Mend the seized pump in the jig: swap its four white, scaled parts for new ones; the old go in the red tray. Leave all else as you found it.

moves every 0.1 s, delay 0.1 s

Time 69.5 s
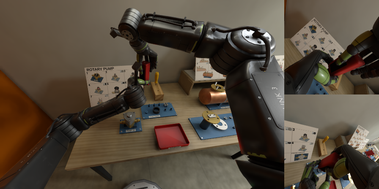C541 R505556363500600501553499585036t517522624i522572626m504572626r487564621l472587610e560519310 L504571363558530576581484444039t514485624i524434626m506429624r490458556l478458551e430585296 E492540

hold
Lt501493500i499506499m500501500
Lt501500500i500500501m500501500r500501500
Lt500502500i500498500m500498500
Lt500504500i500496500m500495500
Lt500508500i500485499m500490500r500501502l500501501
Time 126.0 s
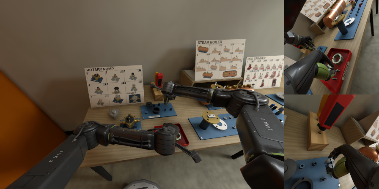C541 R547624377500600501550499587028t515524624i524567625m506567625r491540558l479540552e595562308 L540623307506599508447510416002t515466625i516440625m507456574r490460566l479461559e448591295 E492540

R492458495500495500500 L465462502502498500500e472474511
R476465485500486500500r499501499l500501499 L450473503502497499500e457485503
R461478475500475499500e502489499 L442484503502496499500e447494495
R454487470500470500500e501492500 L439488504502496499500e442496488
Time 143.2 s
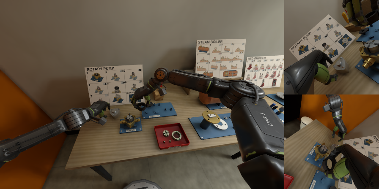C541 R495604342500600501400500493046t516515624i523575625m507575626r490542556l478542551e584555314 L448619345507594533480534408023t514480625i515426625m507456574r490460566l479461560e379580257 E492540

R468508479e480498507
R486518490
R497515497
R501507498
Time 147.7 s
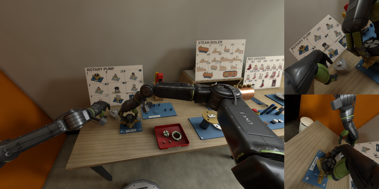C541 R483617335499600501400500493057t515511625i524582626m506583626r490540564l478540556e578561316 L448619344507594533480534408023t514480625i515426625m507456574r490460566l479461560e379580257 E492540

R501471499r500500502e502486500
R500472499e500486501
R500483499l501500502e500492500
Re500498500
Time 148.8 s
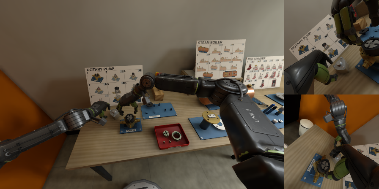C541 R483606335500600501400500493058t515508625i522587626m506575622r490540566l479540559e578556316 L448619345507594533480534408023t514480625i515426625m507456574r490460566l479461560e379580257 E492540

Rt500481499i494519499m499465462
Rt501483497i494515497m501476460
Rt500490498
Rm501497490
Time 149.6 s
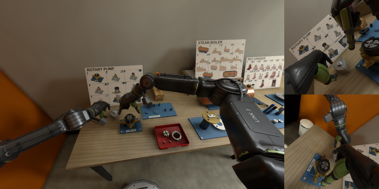C541 R483606335499600501400499494069t515488623i515601625m507544575r490540566l479540559e578556316 L448619345507594533480534408023t514480625i515426625m507456574r490460566l479461560e379580257 E492540

R514501506500509501500
R525502511500517500500t500514501i500490500
R534503515500525500500t500512500i500490499e529489488
R538504517500528500500t500513500i500489500e530489486
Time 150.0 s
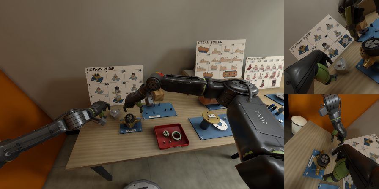C541 R493608340499600501402499519047t515504625i515588625m507544575r490540566l479540559e588553312 L448619344507594533480534408023t514480625i515426625m507456574r490460566l479461560e379580257 E492540

R540504518500529500500t500512500i500488500
R540505519500530500500t500511500i500488500
R540505519500530500500t500510500i500488500
R540504518500530499500t500509500i500488500
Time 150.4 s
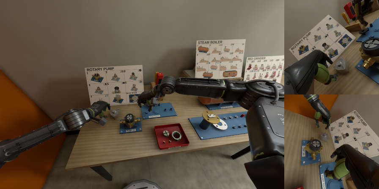C541 R510610348499600500420499560025t515518624i515572625m507544575r490540566l479540559e600552306 L448619345507594533480534408023t514480625i515426625m507456574r490460566l479461560e379580257 E492540

R540504518500530499500t500509500i500495500
R539504518500530500500i500497500
R540505519500530500500t501503499i501494499m500500499r500500499
R540504519500530499500t500504500i500497500m499500500r499500500e507501494
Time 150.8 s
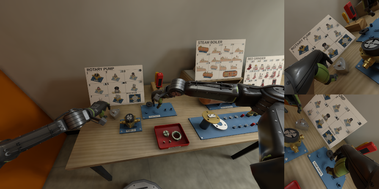C541 R530613358499600500460499592012t515527624i515563625m507544574r490540566l479540559e607553300 L448619345507594533480534408023t514480625i515426625m507456574r490460566l479461560e379580257 E492540

R538506517500529499500t500503499i500497499r500500499e506500495
R534511515501526500500t501508498i501494498m500500498r500500498l500500498
R527518512500521500500t500501500i500499500m501500500r501500500l500499500
R516523507500512499500t500503499i500496499m500500499r500500499l500500499
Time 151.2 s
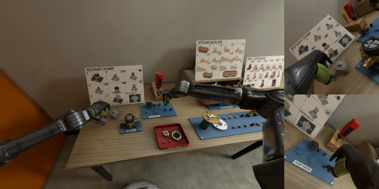C541 R544619365499600500495500600005t516532623i516560624m507544573r490540565l479539559e609555299 L448619345507594533480534408023t514480625i515426625m507456574r490460566l479461560e379580257 E492540

R506525502500505499500t500506498i501493498m500500497r500500497l500500498
R501519500t499499501i499504501m500500501r500500501l500500501
R500512499i499507502m500500502r500500502
hold
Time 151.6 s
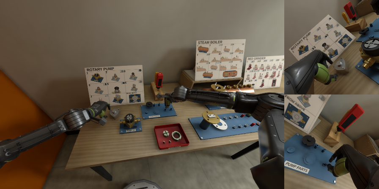C541 R545627365500600500497500600005t515532624i516561625m507544574r490540565l479539559e608560299 L448619345507594533480534408023t514480625i515426625m507456574r490460566l479461560e379580257 E492540

R500500499
hold
hold
R500499499
hold
R499499499
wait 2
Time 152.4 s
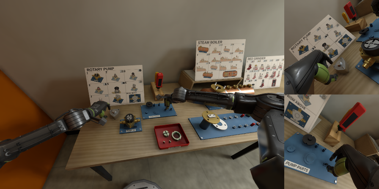C541 R544627365500600500497500600008t514530624i515563625m506544574r490540566l478539560e608560300 L448619345507594533480534408023t514480625i515426625m507456574r490460566l479461560e379580257 E492540

R500499499
hold
R500500499
R500505499
R500509498501499500500
R500511498
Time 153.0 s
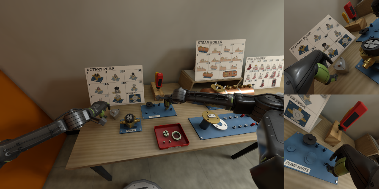C541 R544630365500600501496499600008t514530624i515563625m506544574r490540566l478539560e608561300 L448619345507594533480534408023t514480625i515426625m507456574r490460566l479461560e379580257 E492540

R500511499500499501500
R500507499e499500501
R500501499500500500500
hold
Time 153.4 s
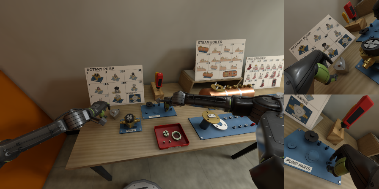C541 R544633365499600501496499600008t514530624i515563625m506544574r490540566l478539560e607561300 L448619345507594533480534408023t514480625i515426625m507456574r490460566l479461560e379580257 E492540

Rt500506500i500495500
hold
Ri501495500
Rt501505500i501495500
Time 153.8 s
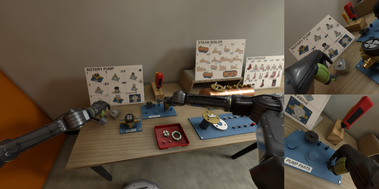C541 R544633364499600500496499600000t515536624i516558626m506544574r490540566l478539560e607561300 L448619345507594533480534408023t514480625i515426625m507456574r490460566l479461560e379580257 E492540

Rt500504500i500495500
Rt500504500i500495500
Rt500501500
Rt501505498i501494498m500500499r500500499l500500499
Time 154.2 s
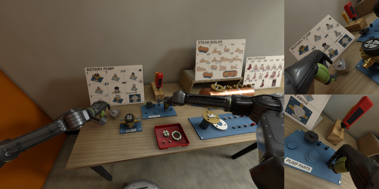C541 R544633365499600501496499600000t515538625i516555626m506544574r490540566l478539560e607561300 L448619345507594533480534408023t514480625i515426625m507456574r490460566l479461560e379580257 E492540

Rt501510496i502490496m500500497r500500497l501500497
Rt501511496
Rt501511496i502490496m500500497r500500497l501501497
R500498499t501510497m500500497r500500497l501500497 L500499498
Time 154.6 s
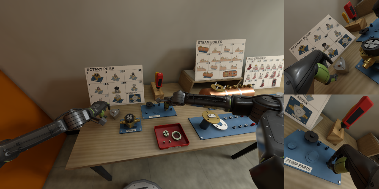C541 R544633364499600501496499600000t515540624i517554626m506544571r490540563l479539556e607561300 L448619345507594533480534408023t514480625i515426625m507456574r490460566l479461560e379580257 E492540

R500491499m500500497r500500497l500500498 L500499493500496500500
R500484499i501489496m500500497r500500497l500500498 L501500487501490500500
R500481499 L504500477501483500500
R500479499m500500497r500501497l500501498 L505499468500476500500
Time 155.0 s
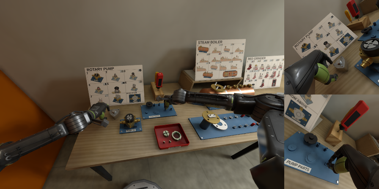C541 R544628364499600501496499600000t515540624i516554626m506544567r491540559l479540554e608559299 L448619339502594535493535406023t514480625i515426625m507456574r490460566l479461560e380584257 E492540

R500468499 L504499465500473500500
R497459498500497501500m500500497l500501498 L504499466500473500500
R485462493500488505500m500500497r499501499e506485494 L503499474500479500500
R473471487500479508500e506490494 L502499483500487501500
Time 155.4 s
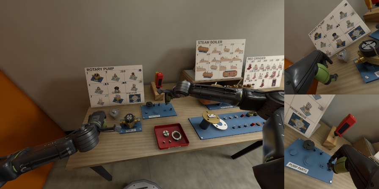C541 R541613363496600501488499599000t515540624i516554626m506544564r490541557l478541551e610554298 L449619325491594534528535411023t514480625i515426625m507456574r490460566l479461560e388594262 E492540

R466482485500474510500e504497496 L501500492499494501500
R463490484500473512500m500501499r500502499l500501499e502502498 L500500497
R464494484500473512500e499504501
R464494484500472512500
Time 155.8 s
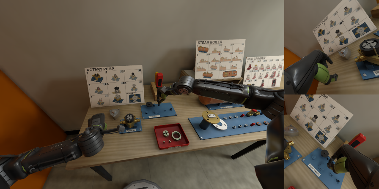C541 R525607356481598496450494586000t515540624i516554626m506545562r490543556l478542551e611554297 L449619323488594532533534412023t514480625i515426625m507456574r490460566l479461560e390596263 E492540

R463494484500471512500
R463495484500472512500
R463494484500472513500
R462494484500472513500
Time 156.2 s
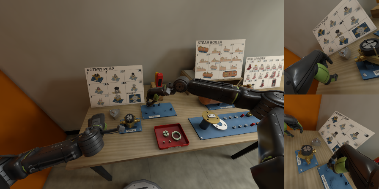C541 R509605349468593485421482558000t515540624i516554626m506545562r490543556l478542550e606560301 L449620324488594532533534412023t514480625i515426625m507456574r490460566l479461560e390596263 E492540

R462494484500472512500
R463494484500472512500
R463495484500472512500
R464497485501473512500e458520517
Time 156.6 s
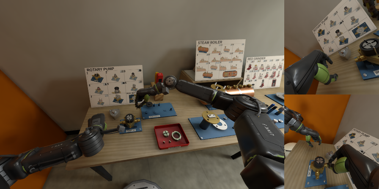C541 R492603342461587469408467521000t515540624i516554626m506545562r490543556l478542550e591572309 L450620323488594532533534412023t514480625i515426625m507456574r490460566l479461560e390596263 E492540

R473508489501480509500
R485519493500489505500
R494516496500495502500
R499507498
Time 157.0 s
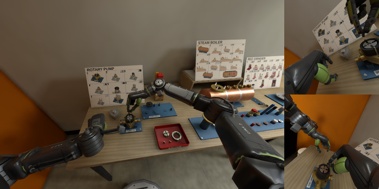C541 R484608339461584461409458501000t515540624i516554626m506545562r490543556l478542550e581579312 L450620323488594532533534412023t514480625i515426625m507456574r490460566l479461560e391596263 E492540

hold
hold
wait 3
L500499499
L499499499
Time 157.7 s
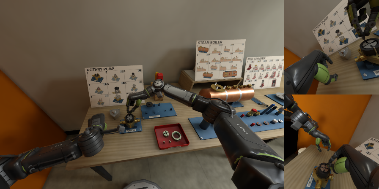C541 R484609339461584462409458501000t515540624i516554626m506545562r490543556l478542550e580579312 L449620323488594532533534412023t514480625i515426625m507456574r490460566l479461560e390596263 E492540

hold
hold
hold
R501502499500499500500
R501505499500498499500
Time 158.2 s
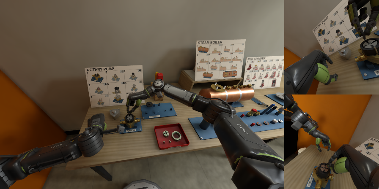C541 R484609339461584461409458501000t515540624i516554626m506545562r490543556l478542550e580579312 L449620323488594532533534412023t514480625i515426625m507456574r490460566l479461560e390595263 E492540

R501506500500498499500
R501506500500498499500
R501505500
R502503502
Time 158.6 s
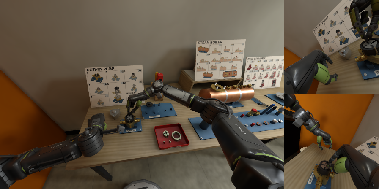C541 R484612339464584460408460498000t515540624i516554626m506545562r490543556l478542550e578580312 L449620323488594532533534412023t514480625i515426625m507456574r490460566l479461560e390595263 E492540

R503502503
R502501502502500499500
R499499498510503492500
R496497494518505484500
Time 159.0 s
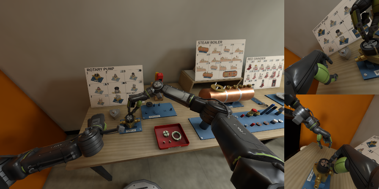C541 R485613340468588466406465497000t515540624i516554626m506545562r490543556l478542550e579578312 L449620323488594532533534412023t514480625i515426625m507456574r490460566l479461560e390595263 E492540

R495497492522504482500e508463506
R495498492521503484500e501461507
R495499493515502488500e497471505
R496500495510501492500e493485504 L501499500
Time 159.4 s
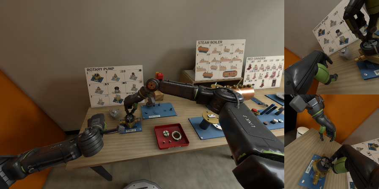C541 R483613338489599495401489495000t515540624i516554626m506545562r490543556l478542550e581563315 L449619323488594532533534412023t514480625i515426625m507456574r490460566l479461560e390595263 E492540

R499501497505500496500e496493502
hold
hold
hold
hold
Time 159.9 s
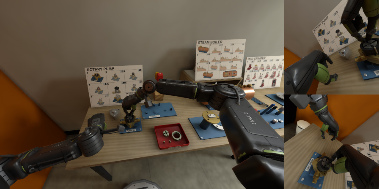C541 R483613338492600499400492495000t515540624i516554626m506545562r490543556l478542550e580561315 L449619324488594532533534412023t514480625i515426625m507456574r490460566l479461560e390595263 E492540

R500500499500499500500
R500501499500498500500t502508497i502492497
R500501499500498500500t501503499i501497499
Rt500499500i500501500
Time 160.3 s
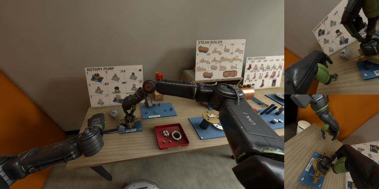C541 R483614338492600499401492493000t515539624i517555626m506545562r490543556l478542550e579562316 L449619323488594532533534412023t514480625i515426625m507456574r490460566l479461560e390595263 E492540

Rt500497500i499503500
Rt500495500i499505500
Rt500492500i499507499m500499505r500498503l500498504
Rt500492500m500499504l500499503
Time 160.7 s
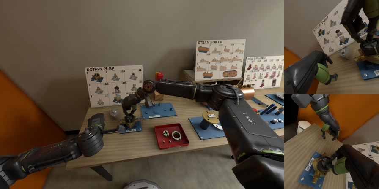C541 R483614338492600499401492493002t515535624i516559625m507545563r490543557l478541551e579562316 L449619324488594532533534412023t514480625i515426625m507456574r490460566l479461560e390595263 E492540

Rt500492500i500503500m500499508r500498506l501498506
Rm500500505l501499503
Rt500496501m500501504
Rm500500502r500500502l500500502
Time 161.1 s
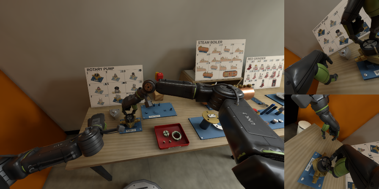C541 R483614338492600499401492493009t515530624i516562625m507544571r490541562l479539556e579562316 L449619324488594532533534412023t514480625i515426625m507456574r490460566l479461560e390595263 E492540

Rt500498501m500500502r500500502
Rt500499501r500500502
Rm500500502r500500502l500500502
Rt500499501r500500502
R501499499l501500501
R501496499t500499501
R502491499500501500500t499498500i499501500
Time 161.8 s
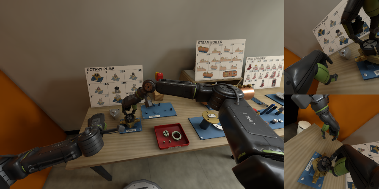C541 R483613338493600499401493493009t515529625i516562625m507544574r490541566l479539559e579561316 L449619324488594532533534412023t514480625i515426625m507456574r490460566l479461560e390595263 E492540

R508483502500505500500t500500499
R518481506500511500500t500501499
R532489511499520499500
R542499515499526499500
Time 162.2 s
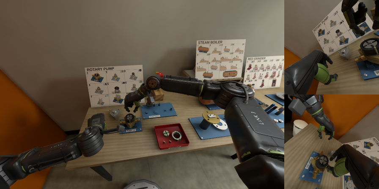C541 R493608342493600500401494516009t515530624i515563626m507544574r490541566l479539559e587557313 L449619323488594532533534412023t514480625i515426625m507456574r490460566l479461560e390595263 E492540

R546504517500529499500
R547505518499530499500e532490481
R546504518499529499500
R546504517499529498500
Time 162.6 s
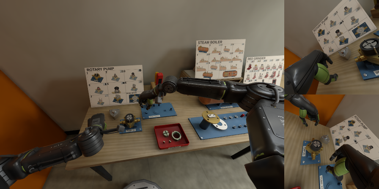C541 R514610350495600501418495557009t515530624i515563626m507544574r490541566l479539559e602553304 L449619324488594532533534412023t514480625i515426625m507456574r490460566l479461560e390595263 E492540

R545504517499530498500
R545504517500530499500
R546504517500530499500
R546504516499529498500
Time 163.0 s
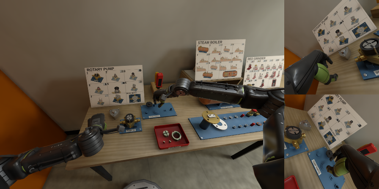C541 R532612357496600502447497585009t515530624i515563626m507544574r490541566l479539559e611554297 L449619324488594532533534412023t514480625i515426625m507456574r490460566l479461560e390595263 E492540

R545504517499529498500e510499490
R544505517499529498500e507500493
R538510514499525498500e504503496
R529518510500520499500e502506499
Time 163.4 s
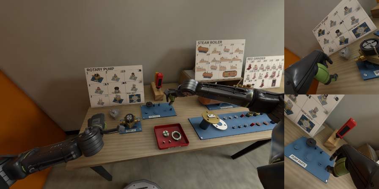C541 R551616365499600501486499599009t515530624i515563626m507544574r490541566l479539559e614555293 L449620324488594532533534412023t514480625i515426625m507456574r490460566l479461560e390595263 E492540

R517523506500512499500
R507525502
R500519500
R499512499
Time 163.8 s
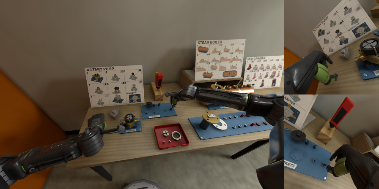C541 R556626366500600500497500600009t515530624i515563626m507544574r490541566l479539559e614559294 L449619324488594532533534412023t514480625i515426625m507456574r490460566l479461560e390595263 E492540

hold
R500500498
hold
hold
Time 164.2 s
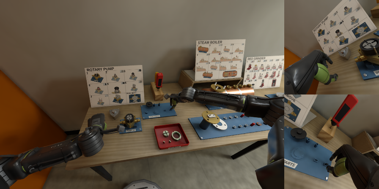C541 R556627366500600500497500600009t515530624i515563626m507544574r490541566l479539559e614559294 L449619324488594532533534412023t514480625i515426625m507456574r490460566l479461560e390595263 E492540

R499510499
R498519499500499500500t500505500i501495500
R499514499
R500503500501499500500t500505500i501494500
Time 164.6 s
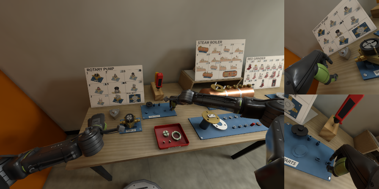C541 R555633366500600500496500600004t515533624i516560626m507544574r490541566l479539559e613562295 L449620324488594532533534412023t514480625i515426625m507456574r490460566l479461560e390595263 E492540

Rt500504500i500495500
Rt500504500i500495500
Rt500504500i501494500
Rt500504500
